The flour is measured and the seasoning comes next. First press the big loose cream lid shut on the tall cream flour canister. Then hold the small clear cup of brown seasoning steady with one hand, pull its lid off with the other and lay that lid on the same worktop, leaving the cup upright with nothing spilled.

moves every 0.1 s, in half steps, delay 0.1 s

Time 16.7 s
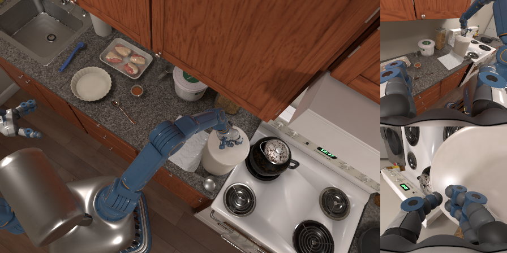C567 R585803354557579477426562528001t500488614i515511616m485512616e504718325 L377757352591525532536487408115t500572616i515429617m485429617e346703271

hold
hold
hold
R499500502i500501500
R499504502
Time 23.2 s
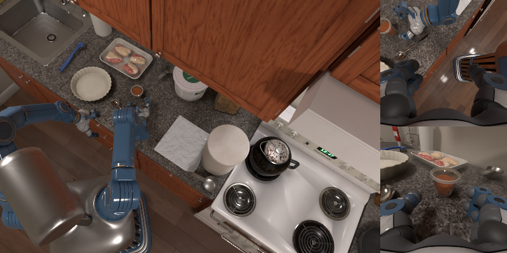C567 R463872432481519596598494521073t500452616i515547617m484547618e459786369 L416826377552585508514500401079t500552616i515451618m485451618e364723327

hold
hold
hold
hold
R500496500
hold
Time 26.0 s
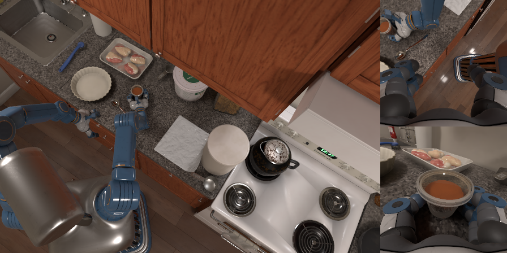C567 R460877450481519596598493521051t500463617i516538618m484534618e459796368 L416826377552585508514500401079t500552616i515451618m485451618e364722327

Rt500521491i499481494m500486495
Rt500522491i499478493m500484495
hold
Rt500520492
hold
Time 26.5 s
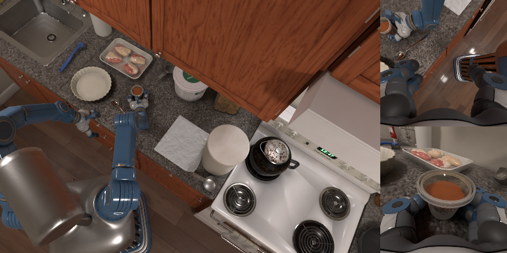C567 R460877450481520596598493521047t500466615i516537617m484532616e459796368 L416826377552585508514500401079t500552616i515451618m485451618e364722327

hold
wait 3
Le485506502
Le473510503
Le473512503
R498486499 L504502501499500502500e486510504
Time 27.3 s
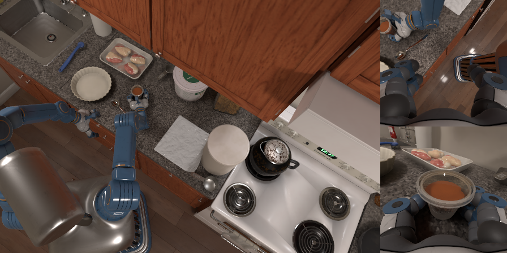C567 R460877450481520596598493521046t500466615i516537617m484532616e459796368 L416826377552585508514500401079t500552616i515451618m485451618e361724328

R500464500 L510502506500500506500e508506507
R498452493502498501500 L515504513499500510500
R493452478500494500500e488448505 L520508517497500513500
R484462457500488500500e485452502 L526510522498500514500
R475476438500482500500e486466501 L529512525500500518500
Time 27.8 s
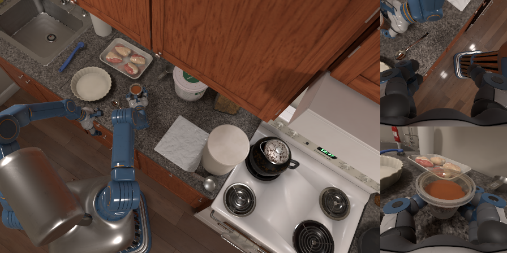C567 R459867446478519596597493524046t500466615i515536617m484532616e457786369 L420828381545589506514499401079t500552616i515451618m485451618e365725330

R472488422500478500500 L532512528498500520500
R469492417502476501500 L533512529497500521500
R467496413502476501500i498479493m501485495 L532514531497498521500
R466496414500474500500 L532514531497500521500
R466496414500474500500e483502498 L530512529498500520500e541518504
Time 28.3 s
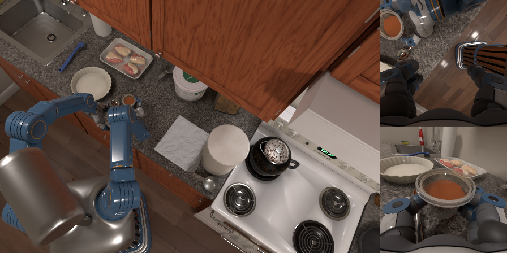C567 R451864424458519589590493544046t500466615i515536617m484532616e455779369 L429832389527596503515499401079t500552616i515451618m485451618e386729334

R466496414502476501500e479508497 L530512529498500520500e567536508
R468496416502476501500e481510497 L530516529497500521500e580544503
R469498420500476500500e483510498 L534520527498500520500e568552507
R476496434500480500500e484512497 L527524524500500516500
R481498452502486501500e497506500 L515532513499500510500
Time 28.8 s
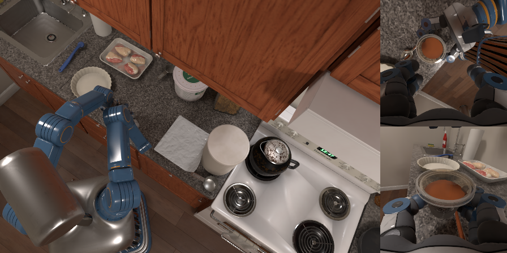C567 R443863402440519577578493562046t500466615i515536617m484532616e450780369 L438837397508600501515500401079t500552616i515451618m485451618e405740337

R487500470500490500500e507504501 L503532505
Re507500501 L500528500
L502516501e493508508
hold
hold
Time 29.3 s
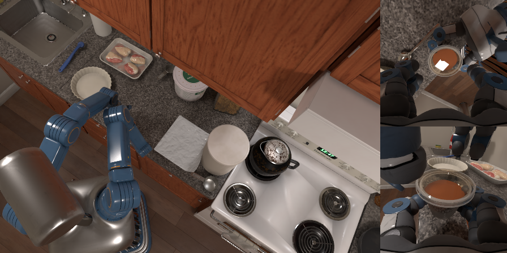C567 R441863396435519574574493567046t500466615i515536617m484532616e450781369 L439844399505600500515500401079t500552616i515451618m485451618e408748339

L500500497
hold
L501506498
L501522498
L501530496500500497500
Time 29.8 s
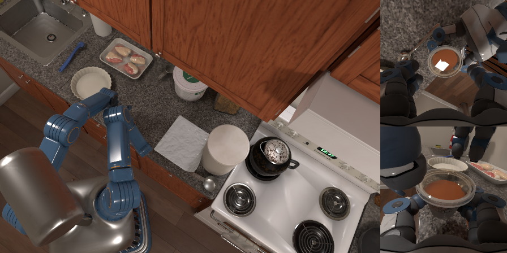C567 R441863396435519574574493567046t500466615i515536617m484532616e450781369 L439845399505600501515500401079t500552616i515451618m485451618e408748339

L503528497
L501524498
L498522499
L498516499
hold
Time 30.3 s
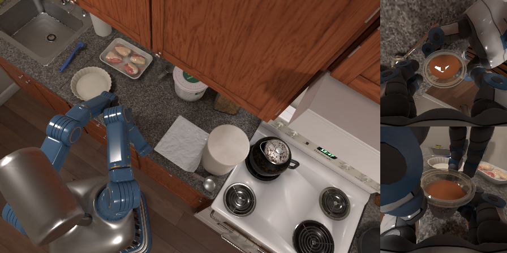C567 R441863396435519574574493567046t500466615i515536617m484532616e450781369 L439853398507600500515499401079t500552616i515451618m485451618e408753341

L501500498
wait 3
Lt500498500i500502500m500502500
Lt500493500i500508500m500508500
Lt500489500i500511500m500511500
Lt500495500i500504500m500504500
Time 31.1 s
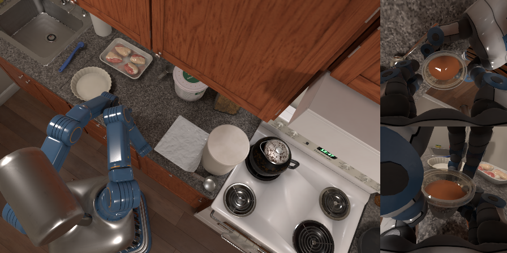C567 R441863397435519574574493567046t500466615i515536617m484532616e450781369 L439853398507600501515500401076t500550616i515452618m485452618e409753341

hold
Lt500490498i500506499m500506499
R500498497 Lt500482496i500513498m500513498
Lt500481495i500514497m500514497
Ri498478491m502486495 Lt500478494i499518496m501518496
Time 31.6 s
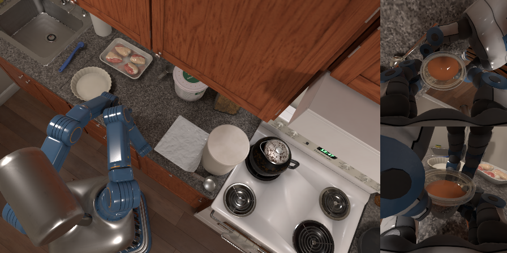C567 R441863397435519574574493567046t500466615i515537617m484532616e450781369 L439853398507600501515500401065t500545616i516457617m484457617e409753341

Li499519496m501519496
hold
Lm502518496
Li498518496
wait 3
L500492500
L500486500
L502482501
Rt500521491i500480494m500484495 L498486499i497518496m503518496
L498488499
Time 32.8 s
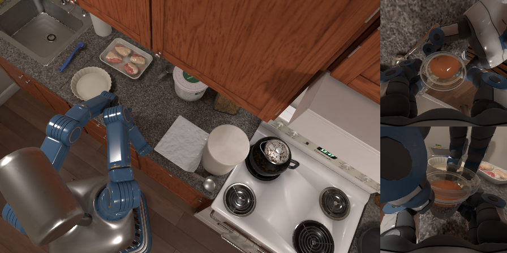C567 R441863396435519574574494567046t500466615i515536617m485532616e450781369 L439851398507600501515500401063t500544615i516458617m484458617e408751341

L501488498
L501488498
L498488499
L498492499
Li496518496m504518496
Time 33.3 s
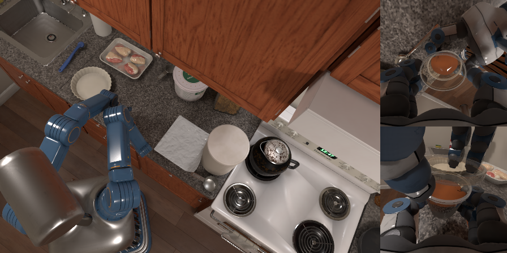C567 R441863396435519574574493567046t500466615i515536617m484532617e450781369 L439848398507600501515500401063t500544615i516458617m484458617e408750340

hold
hold
hold
hold
hold
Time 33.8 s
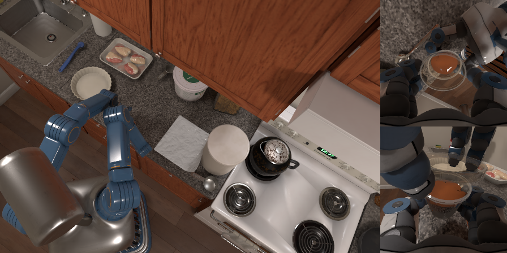C567 R441863396435519574574493567046t500466615i515536617m484532617e450781369 L439847398507600501515500401063t500544615i516458617m484458617e408749340

hold
hold
Li496518496m505518496
hold
hold
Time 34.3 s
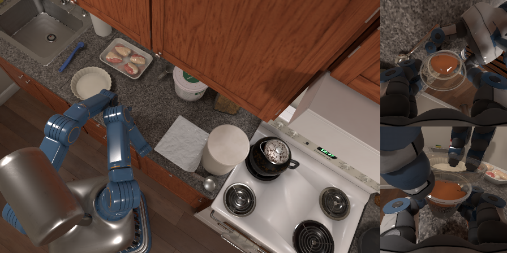C567 R441863396435519574574493567046t500466615i515536617m484532617e450781369 L439847398507600501515500401063t500544615i516458617m484458617e408749340

hold
hold
hold
hold
hold
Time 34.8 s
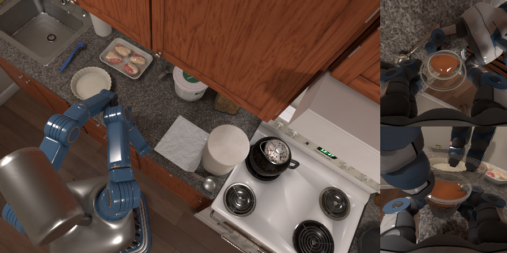C567 R441863396435519574574493567046t500466615i515536617m484532617e450781369 L439847398507600501515500401063t500544615i516458617m484458617e408749340

Li495518496m505518496
hold
hold
hold
hold
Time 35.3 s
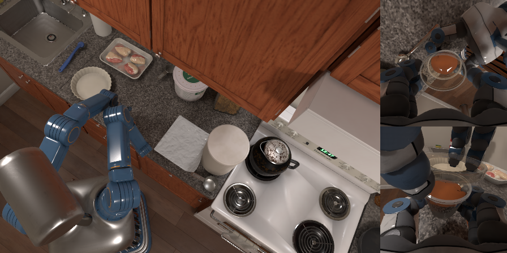C567 R441863396435519574574493567046t500466615i515536617m484532617e450781369 L439847398507600501515500401063t500544615i516458617m484458617e408749340

hold
hold
hold
hold
hold
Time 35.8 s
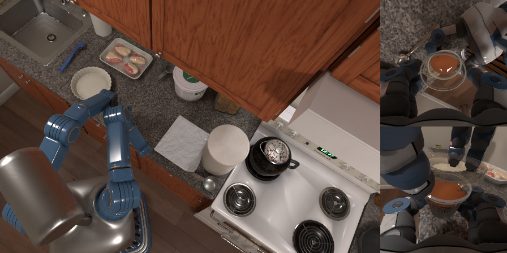C567 R441863396435519574574493567046t500466615i515536617m484532617e450781369 L439847398507600501515500401063t500544615i516458617m484458617e408749340

hold
hold
Lt500479495i494518496m506518496
hold
hold
